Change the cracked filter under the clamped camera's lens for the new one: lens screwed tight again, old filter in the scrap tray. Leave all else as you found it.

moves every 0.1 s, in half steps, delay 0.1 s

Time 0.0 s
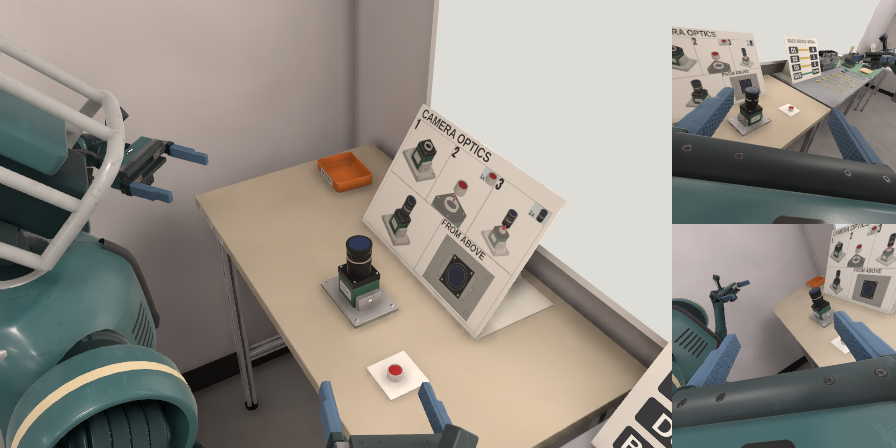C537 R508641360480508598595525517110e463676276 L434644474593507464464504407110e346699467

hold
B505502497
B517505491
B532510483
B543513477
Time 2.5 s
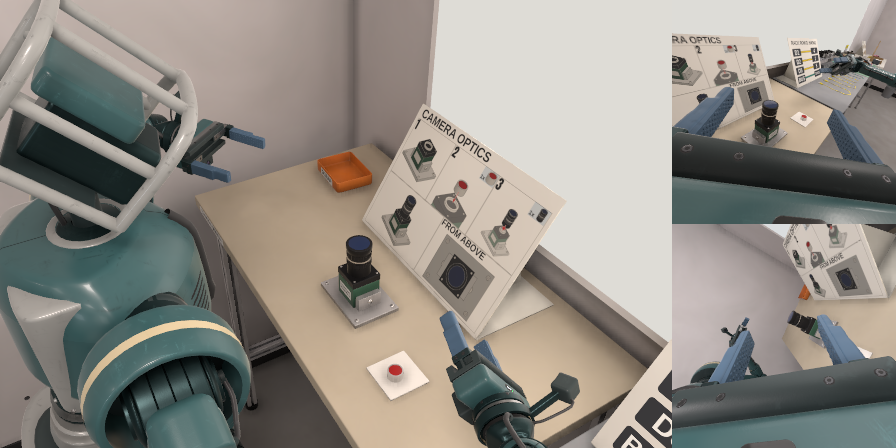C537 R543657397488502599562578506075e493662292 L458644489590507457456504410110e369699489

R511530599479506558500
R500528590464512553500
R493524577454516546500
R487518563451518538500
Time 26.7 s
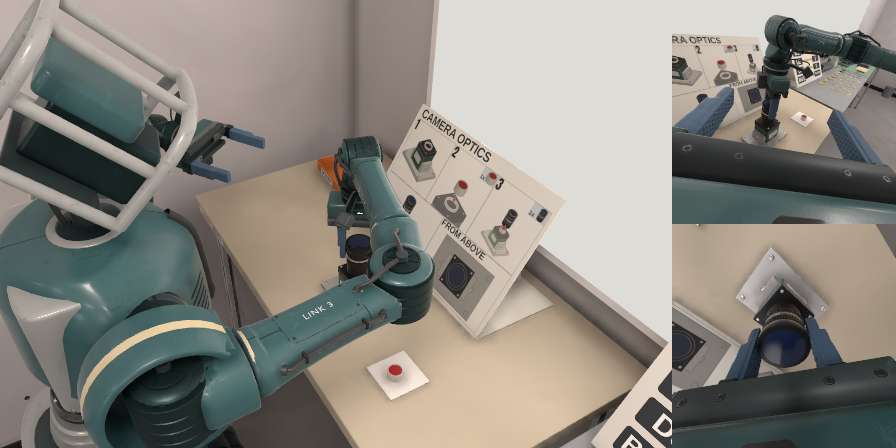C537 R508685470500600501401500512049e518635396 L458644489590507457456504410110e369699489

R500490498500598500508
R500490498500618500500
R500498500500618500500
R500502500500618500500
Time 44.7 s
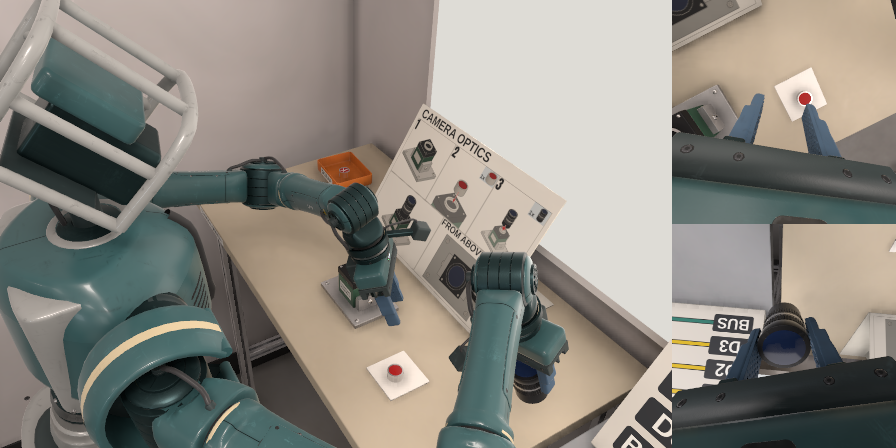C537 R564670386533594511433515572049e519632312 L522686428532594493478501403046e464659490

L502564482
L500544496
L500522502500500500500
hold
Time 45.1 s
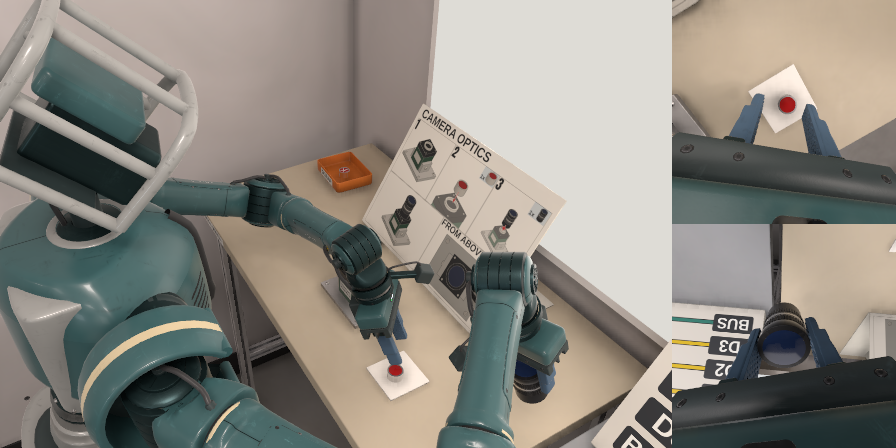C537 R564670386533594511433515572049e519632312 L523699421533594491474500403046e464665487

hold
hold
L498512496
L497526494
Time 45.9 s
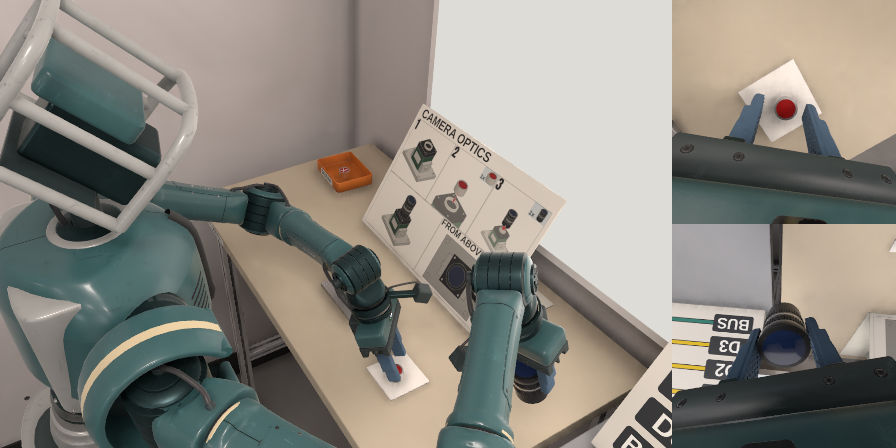C537 R564671386533594511433515572049e519632312 L523708420532594491474500403046e462669486

hold
L500504500
hold
hold
L500498500500500500476
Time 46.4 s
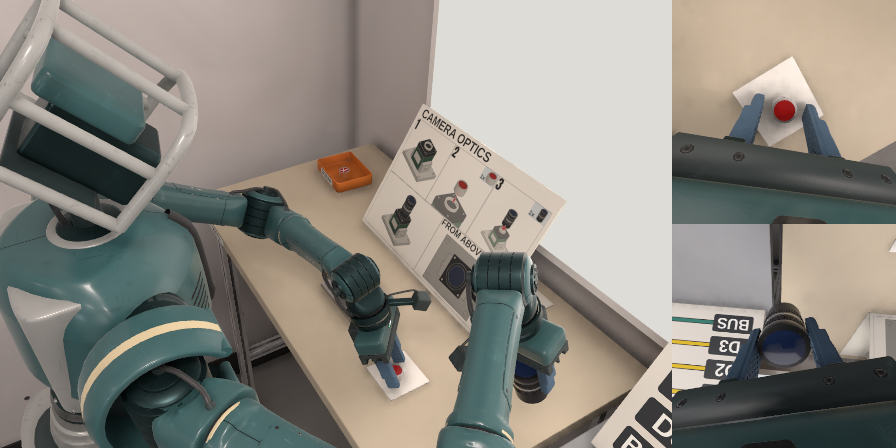C537 R564671386533594511433515572049e519632312 L522710419532594491474500403046e462671485

L500496500
hold
L500496500
L500482500
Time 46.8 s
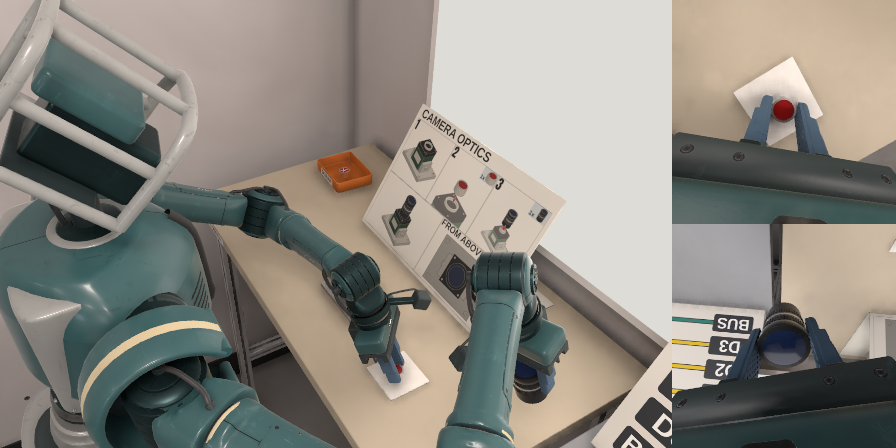C537 R564671386533594511433515572049e519632312 L522710419532594491474500403027e462670485

L500462500
L500438500500500500494e512478497
L500416504
L494404521500496500500
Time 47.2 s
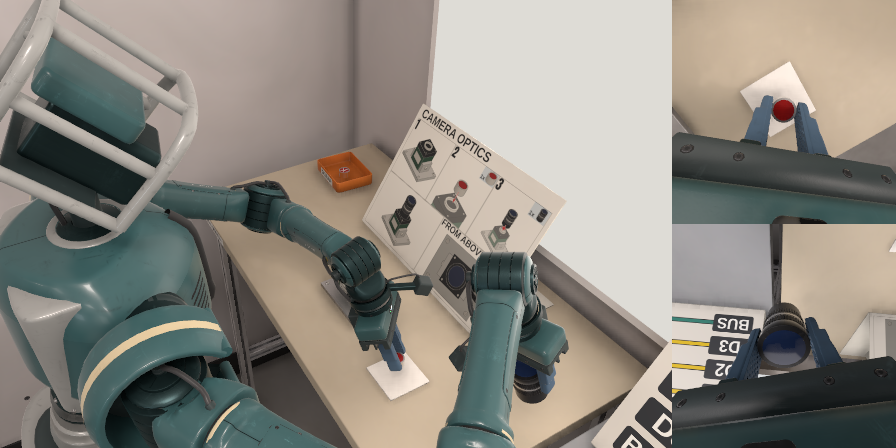C537 R564670386533594511433515572049e519632312 L523700419532594491474500403027e463667485

L488408545500492500500
L479434578500482500500
L472466601500474500500e464480571
L472488613500472500500e451480582
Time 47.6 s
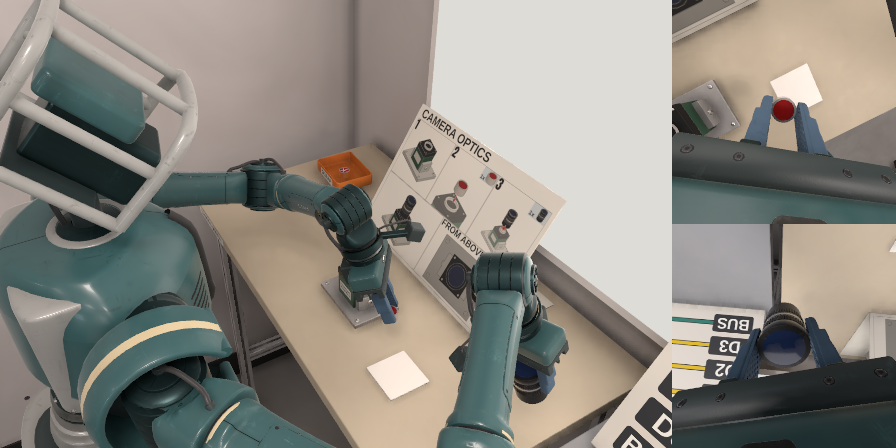C537 R564671386533594511433515572049e519632312 L519683431533594494483500401027e463660492

L470496617500474502500
L468502613500476502500
L469506607500476500500
L476514592500478500500
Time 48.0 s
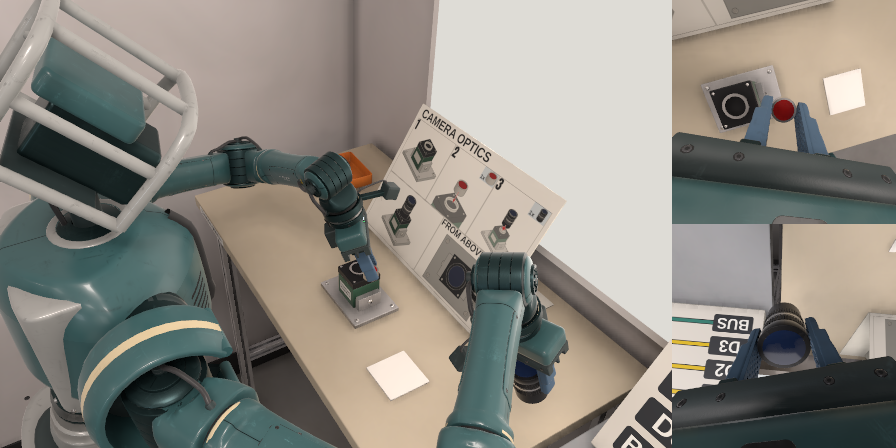C537 R564671386533594511433515572049e519632312 L513683456534594501502500400027e451658508

L480522572502480502500
L489526539
L495526516500496500500
L499518506
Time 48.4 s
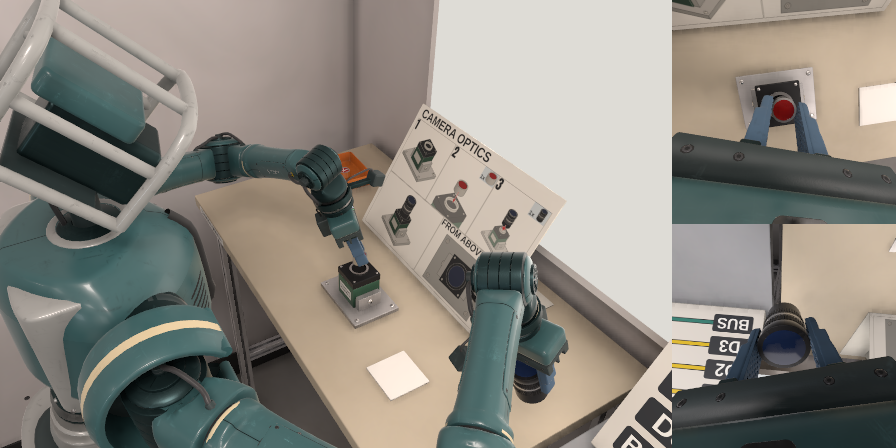C537 R564670386533594511433515572049e519632312 L509687469533594505514500401027e440659516

hold
hold
hold
L500506498
L500512498
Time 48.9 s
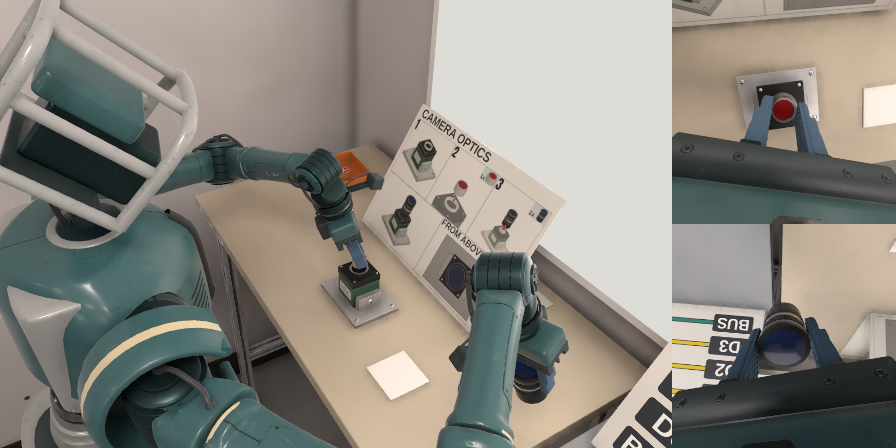C537 R564671386533594511433515572049e519632312 L509689469533594504514500401027e439660517

L500512498
L500510500
L500510500
L500508500
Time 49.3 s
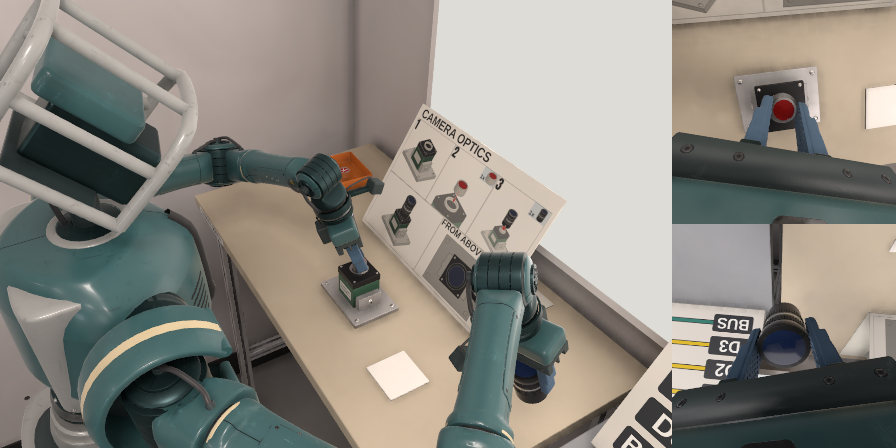C537 R564671386533594511433515572049e519632312 L509691469533594504514500401027e439662516

L500506500
R500500500
hold
hold
L500500500500500500517
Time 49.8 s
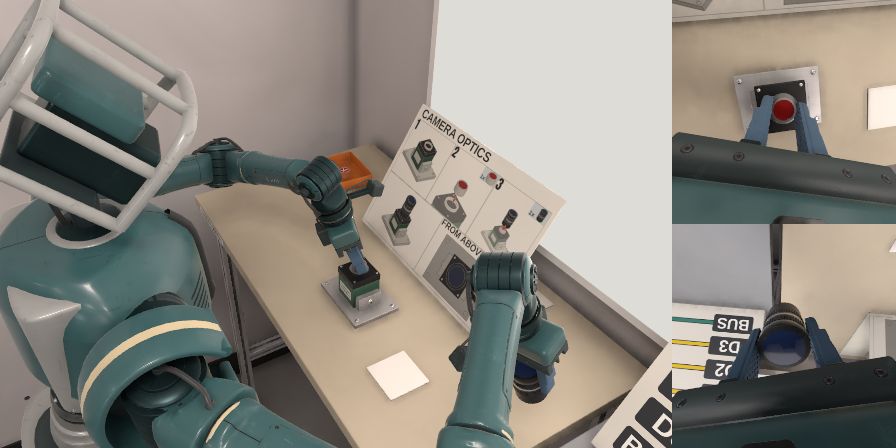C537 R564671386533594511433515572049e519632312 L509692469533594504514500401027e438662516

hold
hold
hold
hold
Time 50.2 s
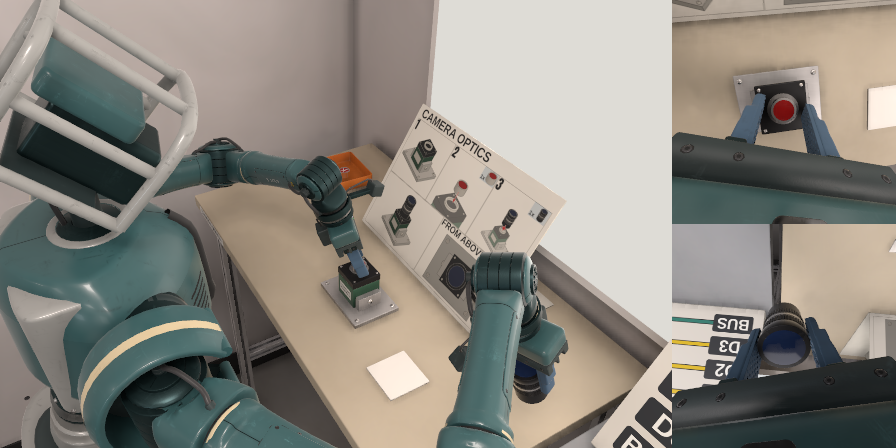C537 R564671386533594511433515572049e519632312 L509692469533594504514500401044e438662516

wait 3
R489500515498496502500 L500482500
R477500534496494502500 L498462502
R463500557494490504500 L489446513500496500500
R452500576493484507500 L476440528500490500500e488458521
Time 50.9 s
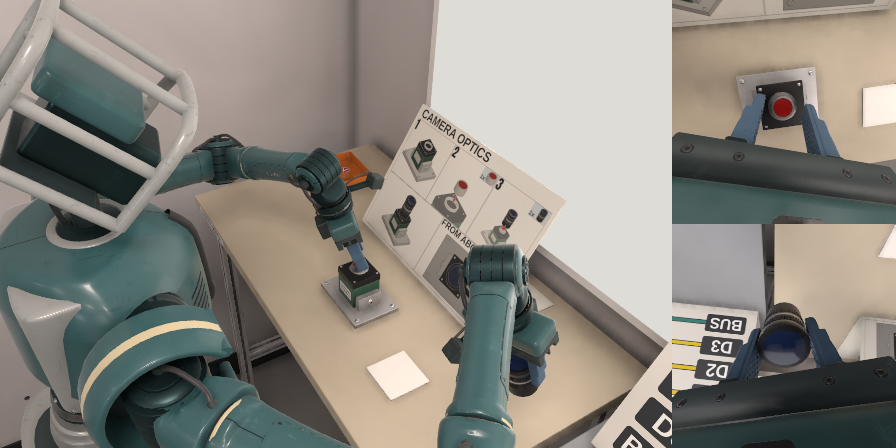C537 R561671391531595510430515570049e520632314 L509687469533594505514500401044e439660517

R443500589493482509500 L456454552500482500500e461454535
R434500598493480509500 L440472571500476500500e435468542
R432500602491478509500 L433484580500472502500
R432500602491478511500 L433484582500472502500
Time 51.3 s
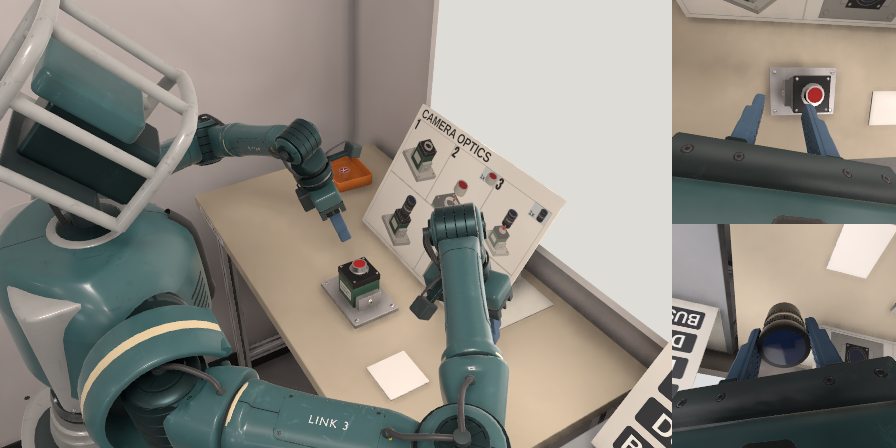C537 R548671411524597508420515558049e527630330 L499678481532594509529500404044e431653523

R432502602493478511500 L435484580498472502500
R432502600495478510500 L434484578498472502500
R432502602495478510500 L434482578500472502500
R432500602495478510500 L434482578500472502500
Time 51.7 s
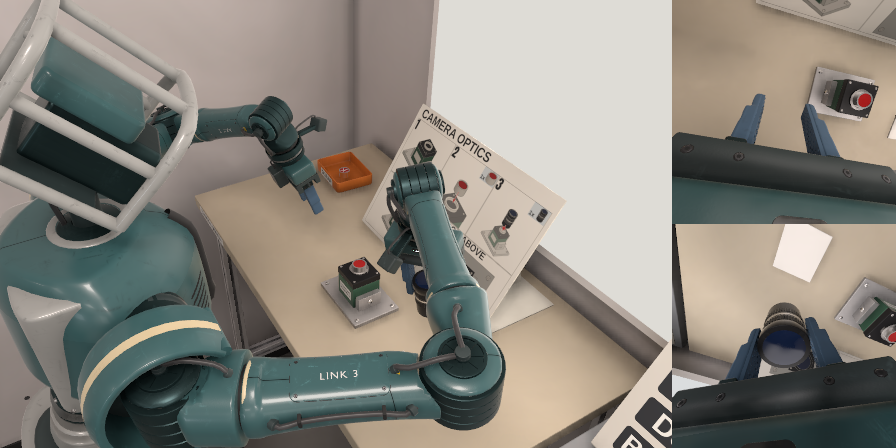C537 R533672433514599506411511544049e530629353 L484675499528595515548500412044e413650530

R434500600495478510500 L440486571500476502500
R434500602497478510500 L447488563500478500500
R434502600497480510500 L462490545500484500500
R436504598497480510500 L475492532500488500500
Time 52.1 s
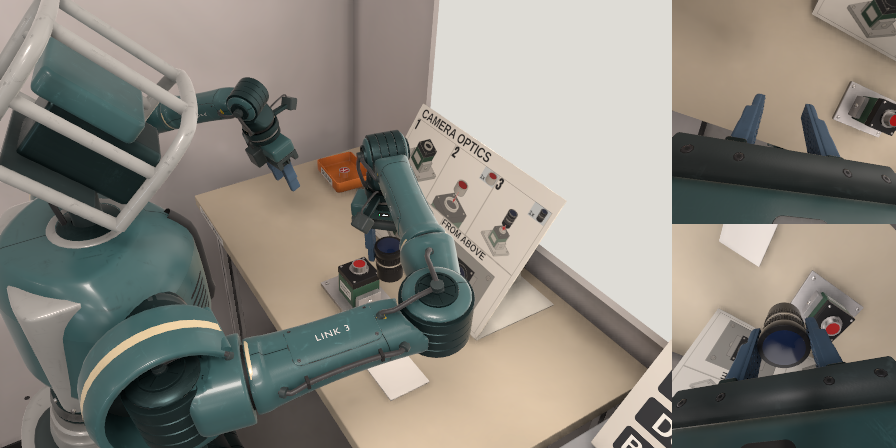C537 R519672454506600503404505528049e527629376 L472672513525595520563500422044e395646532

R449514579499480508500 L487498515
R463526555501482506500 L496500504
R480532530500488502500
R495528510500492500500
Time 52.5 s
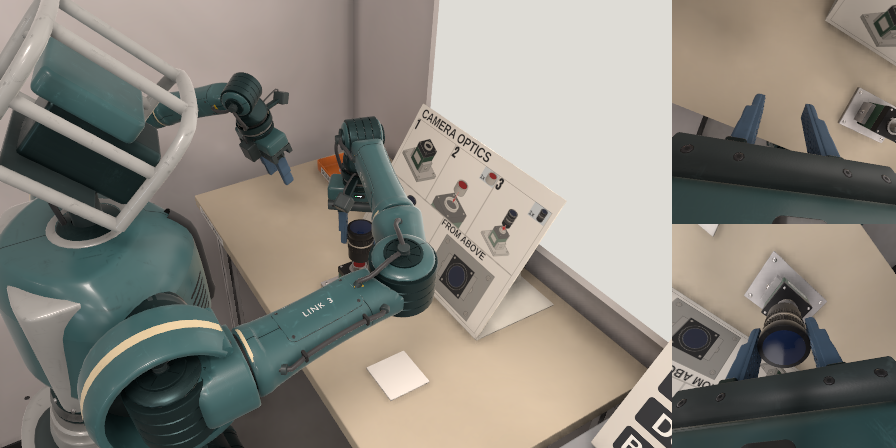C537 R509676470500600501401500515049e519630394 L470671516524595520565499424044e390644531

R500518502
hold
hold
hold
R500512498
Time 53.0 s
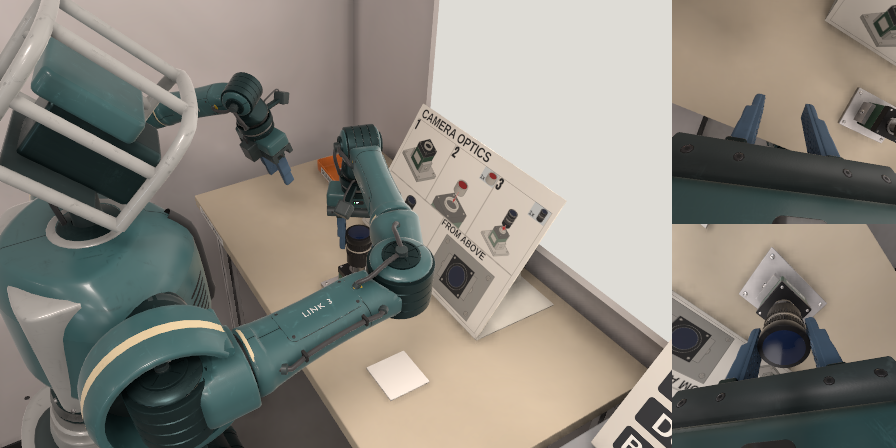C537 R508679470500600501401500512049e518632396 L470671516524595520565500424044e390644531

R500524496
R502524496
R500518500500502500500
R500512500500516500500
